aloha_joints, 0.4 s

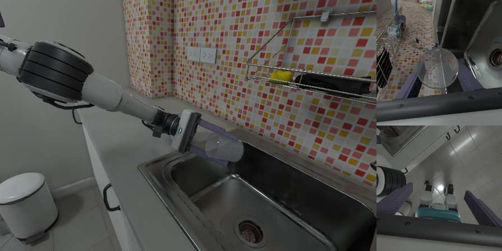R joints 134 3 -95 76 -47 98 -106, 370 44 556, 0 0 -100, 0 -100 0, 128. L joints 80 -10 120 80 -5 -86 -16, 682 359 267, 93 -30 -18, -25 -22 -94, 69. Torso joints 393. Camera 608 -65 537, -10 90 -43, 99 14 5
[1.399, -0.180, 2.103, 1.397, -0.084, -1.499, -0.288, 0.54, 2.332, 0.049, -1.652, 1.319, -0.821, 1.717, -1.846, 1.00, 0.393]

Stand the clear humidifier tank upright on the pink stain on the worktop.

[1.522, -0.130, 2.142, 1.755, -0.393, -1.754, 0.198, 0.50, 2.334, 0.048, -1.652, 1.318, -0.820, 1.719, -1.847, 1.00, 0.392]
